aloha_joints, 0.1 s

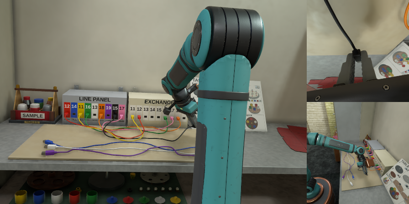R joints 10 1 109 -38 60 83, 675 -229 78, 14 -56 -82, 97 24 0, 14. Camera -344 260 381, 94 -27 -19, -26 -96 6
[0.176, 0.026, 1.903, -0.658, 1.041, 1.447, 0.13]

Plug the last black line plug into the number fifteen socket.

[0.148, 0.020, 1.886, -0.614, 0.948, 1.259, 0.00]
